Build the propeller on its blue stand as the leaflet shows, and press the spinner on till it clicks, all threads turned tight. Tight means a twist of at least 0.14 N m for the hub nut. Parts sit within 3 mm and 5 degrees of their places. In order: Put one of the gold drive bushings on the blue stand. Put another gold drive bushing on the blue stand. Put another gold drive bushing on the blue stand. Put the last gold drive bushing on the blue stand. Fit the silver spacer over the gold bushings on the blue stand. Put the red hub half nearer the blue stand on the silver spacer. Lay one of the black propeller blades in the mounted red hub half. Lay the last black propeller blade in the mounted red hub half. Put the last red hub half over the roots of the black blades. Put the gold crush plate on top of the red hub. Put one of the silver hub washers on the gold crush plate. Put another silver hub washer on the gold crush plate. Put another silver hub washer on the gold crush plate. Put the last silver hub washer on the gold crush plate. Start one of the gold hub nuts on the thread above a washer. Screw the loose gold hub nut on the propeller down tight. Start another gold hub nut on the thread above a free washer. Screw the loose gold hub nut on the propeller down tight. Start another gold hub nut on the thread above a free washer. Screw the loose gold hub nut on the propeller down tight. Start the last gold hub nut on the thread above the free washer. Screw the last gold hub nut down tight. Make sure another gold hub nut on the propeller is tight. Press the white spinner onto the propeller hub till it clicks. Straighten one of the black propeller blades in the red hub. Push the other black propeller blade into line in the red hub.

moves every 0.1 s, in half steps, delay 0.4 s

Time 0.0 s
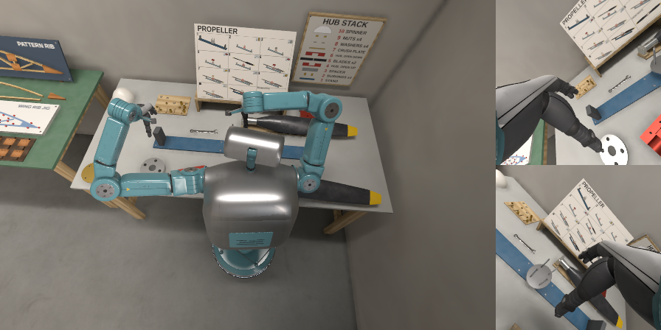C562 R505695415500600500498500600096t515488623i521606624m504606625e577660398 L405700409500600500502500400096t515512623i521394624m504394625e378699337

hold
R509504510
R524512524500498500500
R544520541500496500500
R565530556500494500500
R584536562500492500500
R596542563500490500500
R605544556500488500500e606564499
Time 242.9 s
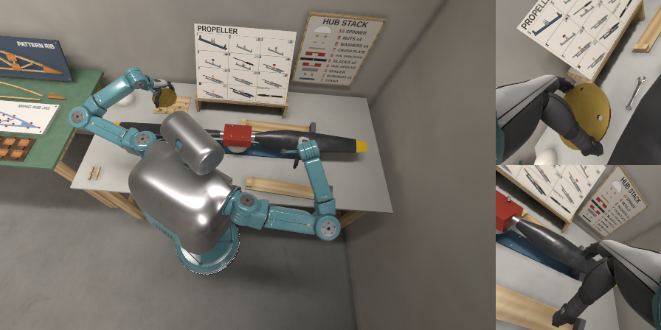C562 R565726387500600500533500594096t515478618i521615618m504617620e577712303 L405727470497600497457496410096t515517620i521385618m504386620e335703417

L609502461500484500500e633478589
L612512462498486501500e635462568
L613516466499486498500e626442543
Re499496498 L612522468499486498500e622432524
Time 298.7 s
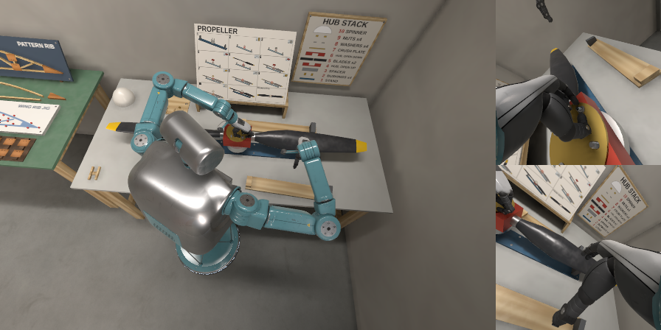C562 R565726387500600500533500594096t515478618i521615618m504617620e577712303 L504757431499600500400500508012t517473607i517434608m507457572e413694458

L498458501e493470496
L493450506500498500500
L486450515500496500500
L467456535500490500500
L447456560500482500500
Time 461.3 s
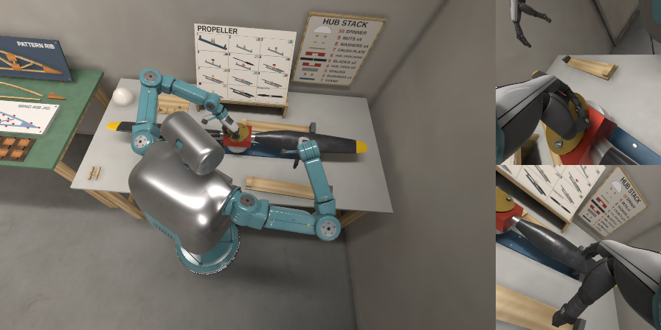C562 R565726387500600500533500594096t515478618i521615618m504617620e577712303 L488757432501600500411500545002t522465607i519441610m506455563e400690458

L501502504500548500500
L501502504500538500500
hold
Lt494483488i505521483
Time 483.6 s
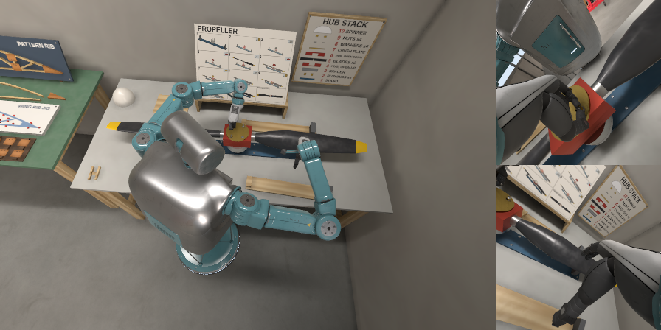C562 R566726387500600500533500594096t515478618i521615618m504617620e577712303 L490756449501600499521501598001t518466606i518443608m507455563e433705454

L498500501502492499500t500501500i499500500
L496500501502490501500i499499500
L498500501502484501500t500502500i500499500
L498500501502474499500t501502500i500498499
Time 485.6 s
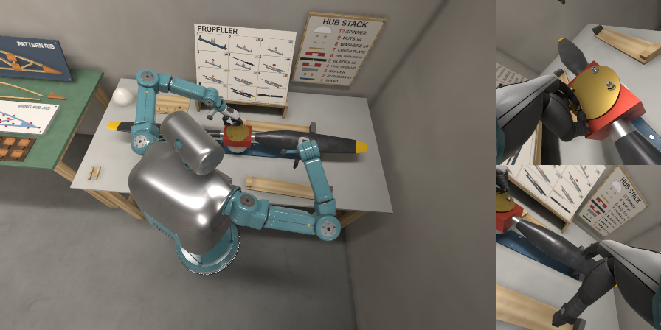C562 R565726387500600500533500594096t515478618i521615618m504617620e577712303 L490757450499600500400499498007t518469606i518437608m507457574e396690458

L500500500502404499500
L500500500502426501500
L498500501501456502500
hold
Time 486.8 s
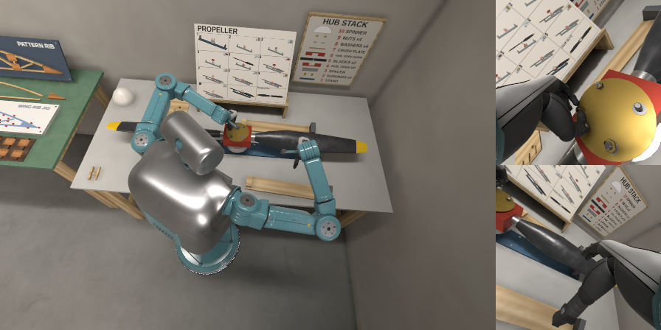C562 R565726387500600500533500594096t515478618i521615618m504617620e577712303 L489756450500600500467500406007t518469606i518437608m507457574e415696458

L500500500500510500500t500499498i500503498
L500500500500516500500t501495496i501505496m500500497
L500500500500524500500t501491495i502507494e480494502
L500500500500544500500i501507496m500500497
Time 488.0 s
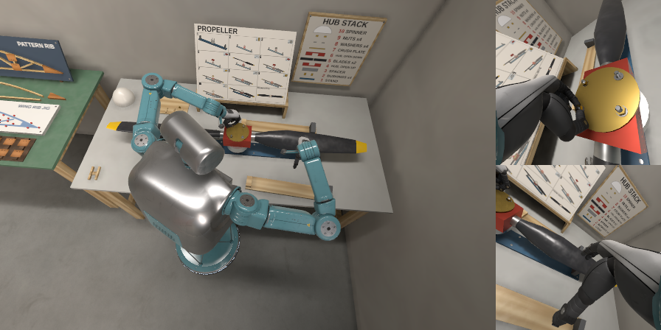C562 R565726387500600500533500594096t515478618i521615618m504617620e577712303 L489757450499600500412499453001t518465606i519443608m507457568e399697459

L499500498500580500500m500499499
L499500496498590501500
L499502496498600501500
L499502496498606501500t502492496m500499499e587524497
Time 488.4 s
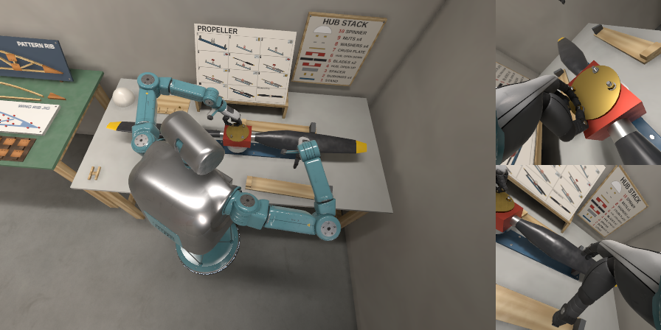C562 R566726387500600500533500594096t515478618i521615618m504617620e577712303 L490757451499600501401499511000t517465606i520443608m507457565e396697459

L498500494500610500500
L496500495500612500500
L497502497501610502500e606500472
L497500497502592501500
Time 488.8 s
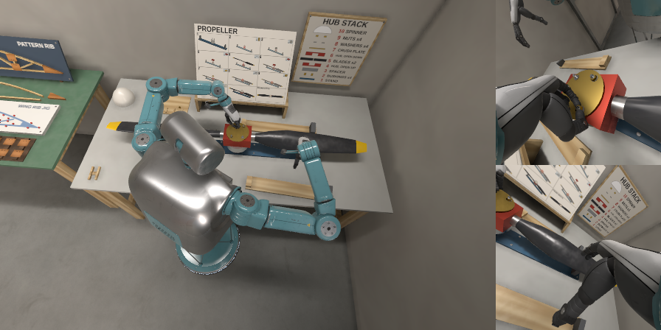C562 R566726387500600500533500594096t515478618i521615618m504617620e577712303 L490757450500600501422500562001t517465606i520443608m507456564e405704460

L497500497502568501500
L498500499502538499500
L498500499502514499500
hold
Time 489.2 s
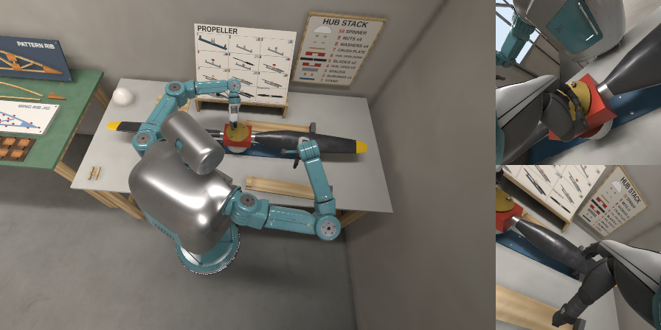C562 R565726387500600500533500594096t515478618i521615618m504617620e577712303 L490757449501600499502501600001t517465606i520443608m507455563e427706456

hold
L498500501502498501500t501495498i500504498
L498500501502496501500t500499500i500501500
L498500501502492499500t500501500i500499500
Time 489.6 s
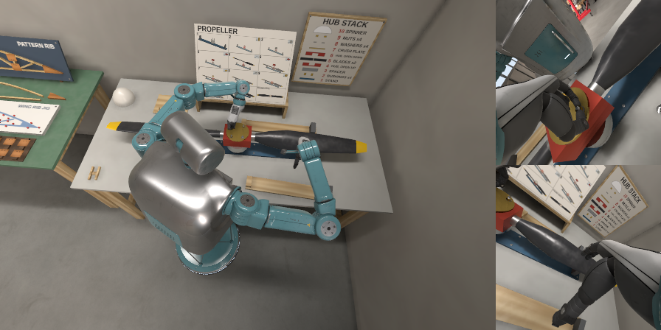C562 R565726387500600500533500594096t515478618i521615618m504617620e577712303 L490757449501600499534500594001t518466606i520444608m507455563e435706453

L498500501502490499500t500502500i500499500
L498502501500484500500t500503500i500498499
L500502500500474500500t500503500i500498499
L500500500502454499500t500503500i500497499e459496517
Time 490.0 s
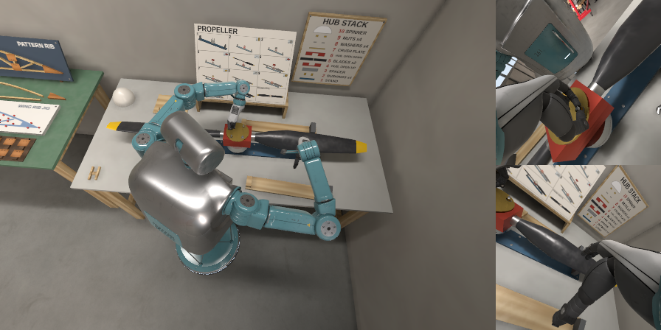C562 R565726387500600500533500594096t515478618i521615618m504617620e577712303 L490757449501600500532500595002t517466607i519443608m507455563e435706453

L501500502502434499500t500502499i500498500
L499500504500412500500t500500499i499497500m500501503
L499500504500396500500t500498500m500501506e398494522
L499500504499388498500
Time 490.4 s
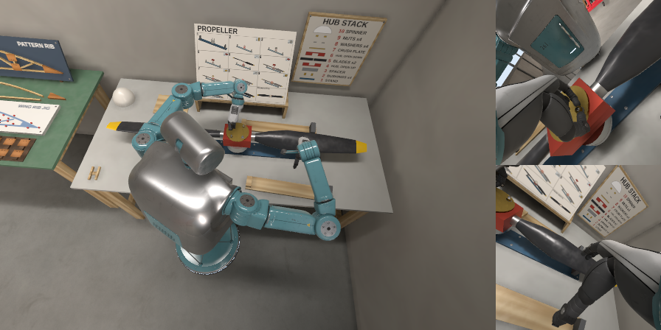C562 R565726387500600500533500594096t515478618i521615618m504617620e577712303 L490757449501600500517500599007t517470607i519440607m507455563e432706454

L501498502499388498500m500500506e400476507
L501498502499398498500m499500506
L499498502499408498500e440450495
L498500501499414498500
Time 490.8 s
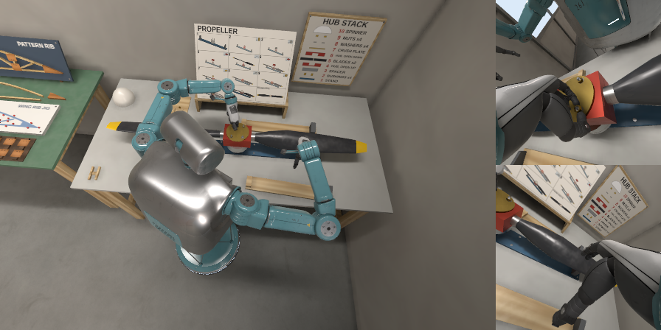C562 R565726387500600500533500594096t515478618i521615618m504617620e577712303 L490757450500600502451498587008t517470606i518437607m507456567e415705459

L498498501499422498500m500500501
L498500499499426498500
L498500499500424500500e500502500
L499500498500416500500e511538507
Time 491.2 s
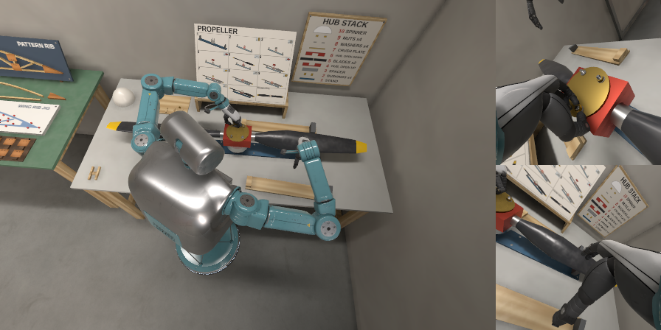C562 R565726387500600500533500594096t515478618i521615618m504617620e577712303 L490757450499600501408498539007t517469606i518437607m506456573e399698459

L501500502499408498500e528548508
L501498502501398498500
L498498501502392499500
L500498500502408499500
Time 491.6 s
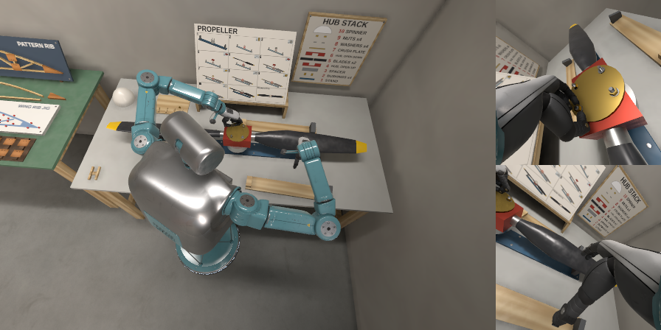C562 R565726387500600500533500594096t515478618i521615618m504617620e577712303 L489757450498600501403498476007t517469606i518437607m506456574e396692458

L500500500502432501500
L498500501501462502500
hold
L500502500500498500500
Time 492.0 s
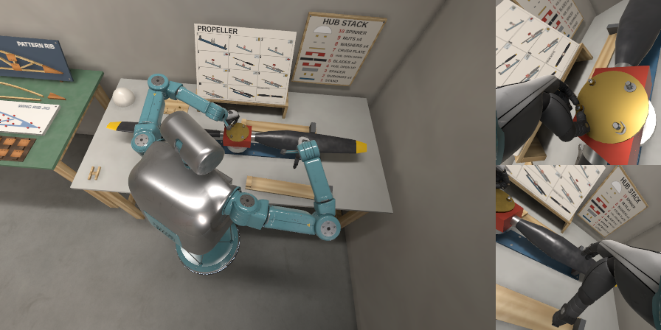C562 R565726387500600500533500594096t515478618i521615618m504617620e577712303 L489757450500600500445500417007t517469606i518437607m506456574e406698459

hold
hold
L499498498t500498500i499501501
Lt500495500i500504501
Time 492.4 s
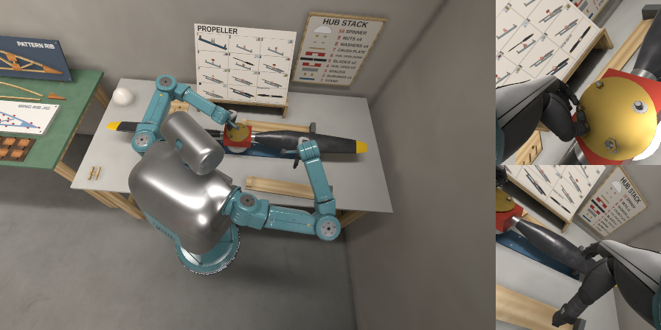C562 R565726387500600500533500594096t515478618i521615618m504617620e577712303 L489757450500600500466500406007t517469606i518437607m506456574e415699459

L502500499498502501500i500505500
L502500499498504501500i501505500
L501500502500506500500t501503500i501505500e498490499
L501500502502508499500t501500498i501503498e494490500
L500500500500514500500t501495496i501505496m500500497e486498502
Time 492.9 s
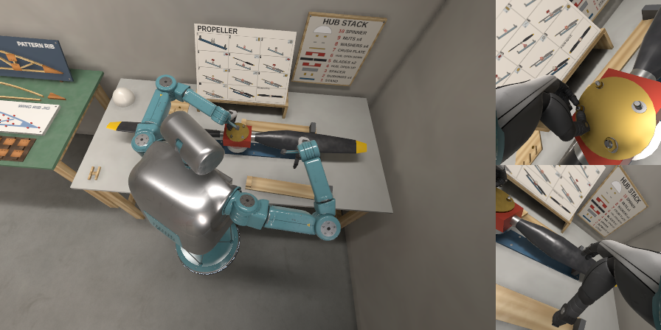C562 R565726387500600500533500594096t515478618i521615618m504617620e577712303 L489757450500600500466500406006t517468606i518437608m506456574e415699459

L499500498500524500500t501490495i501507495
L502500499500546500500t501492496m500500497
L502500499500566500500t500492497i501508497m500500497
L502498499500586500500m500500497
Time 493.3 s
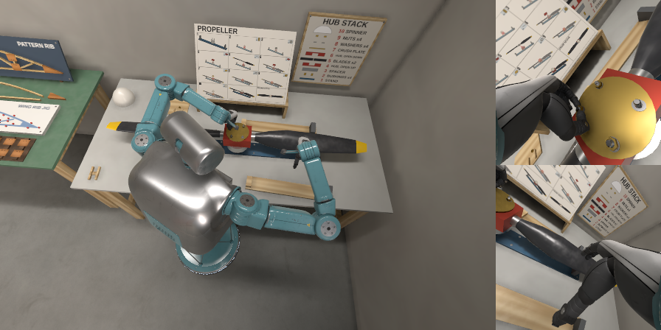C562 R565726387500600500533500594096t515478618i521615618m504617620e577712303 L489756450499600500462500407003t518468607i519442609m506456574e414697459

L502500499498598501500t501492497i502508496m500500497e430494498
L502500499498594501500m500500497e455476495
L501500498500584500500e477464494
L501500498499576498500i501509495m500500497
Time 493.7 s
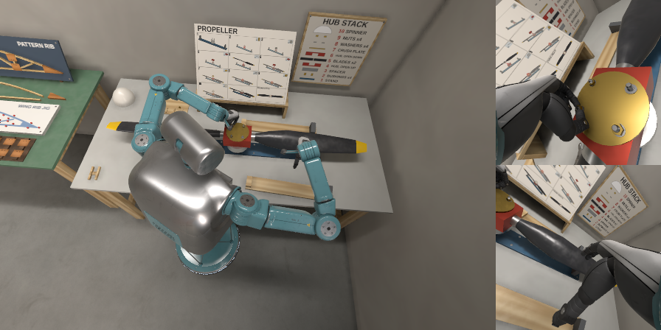C562 R565726387500600500533500594096t515478618i521615618m504617620e577712303 L489757450499600500435500424001t518465605i518442607m506456570e406699460

L502500499499574498500
L502500499500576500500
L501500498500578500500i501508496m500499498e526528505
L501500496500586500500
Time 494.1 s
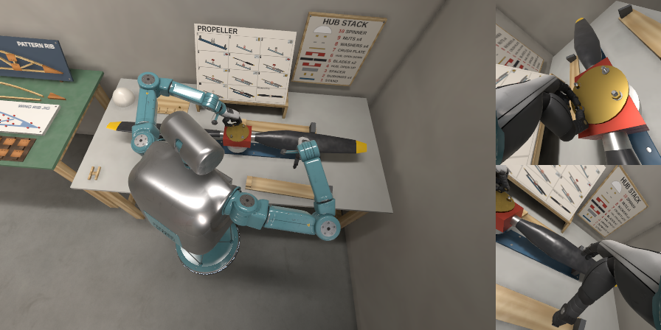C562 R565726387500600500533500594096t515478618i521615618m504617620e577712303 L490757450498600501402499482000t517465606i519442608m506456566e396695459

L501500496500596500500
L501500496500604500500
L501500496500610500500e598516491
L498500494500614500500
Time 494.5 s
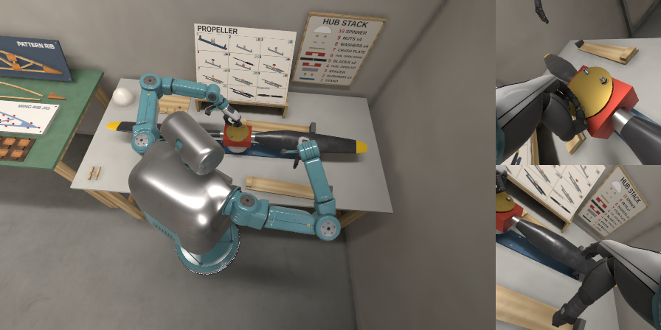C562 R565726387500600500533500594096t515478618i521615618m504617620e577712303 L490757450500600501407499537001t518465606i518443607m506456564e398699459

L498500494502612501500
L498500494502596501500e589496471
L497500497502574501500
L498500499502544501500
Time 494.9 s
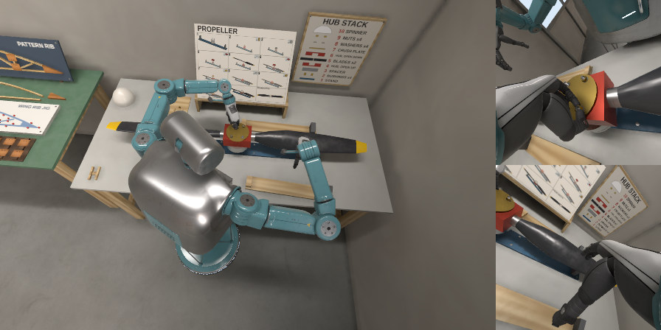C562 R565726387500600500533500594096t515478618i521615618m504617620e577712303 L490757450501600500457500591001t518465606i518442608m506455563e414705459

L498500499502518501500
hold
hold
L498500499502498501500t501492496
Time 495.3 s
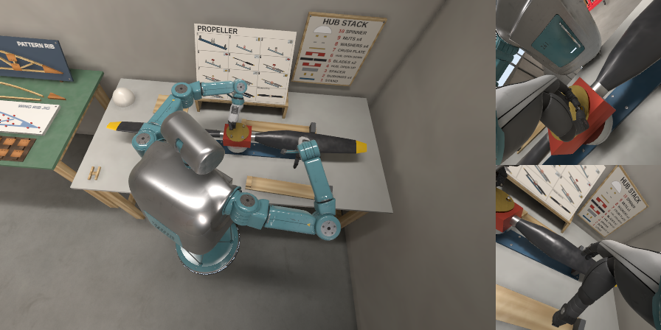C562 R565726387500600500533500594096t515478618i521615618m504617620e577712303 L490757449501600499526501597002t518466606i519443607m506455563e433706454

L498500499502496501500t500496498i500503498
L498500499502492501500t500501500i500499500
L498500499502490501500
L498500501502484501500t500502500i500498500
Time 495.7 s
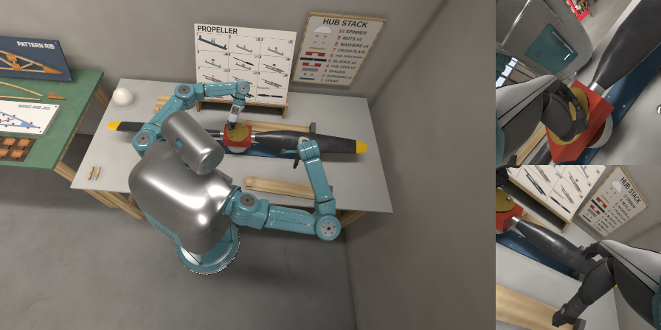C562 R565726387500600500533500594096t515478618i521615618m504617620e577712303 L490757449501600499534501594002t518466606i519443607m506455563e435706453

L500500500504476501500t500502500i500498500
L501502502504456499500t500503500i499497500e459494517
L499502502502432499500t500503500
L499500504500410500500t501502499
